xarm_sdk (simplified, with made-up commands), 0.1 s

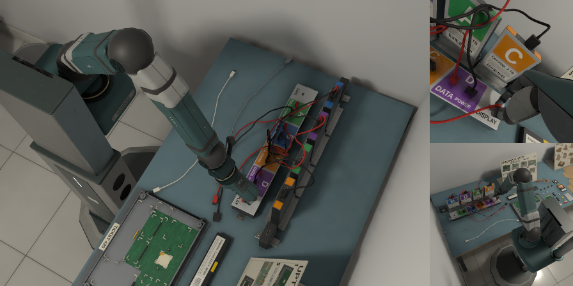R 24 -520 68, 2 14 -99, -11 -98 -14, 0, tips 15 38 124, 16 57 125, 7 46 63. Base. Camera -406 -781 1431, 35 28 -89, 49 -87 -7
arm.set_servo_cartesian([23.6, -520.3, 68.0, -172.1, -0.3, -6.2])
arm.set_gripper_position(0)
arm.move_thumb(14.7, 38.5, 124.1)
arm.move_index(16.0, 56.7, 125.2)
arm.move_middle(6.7, 45.6, 63.1)
base.move(0.0, 0.0, 0.0)

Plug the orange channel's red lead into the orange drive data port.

arm.set_servo_cartesian([23.6, -520.2, 65.1, -172.0, -0.3, -6.2])
arm.move_thumb(15.5, 47.8, 121.1)
arm.move_index(17.5, 47.4, 121.9)
arm.move_middle(6.6, 45.6, 63.1)
base.move(-0.1, 0.0, 0.0)
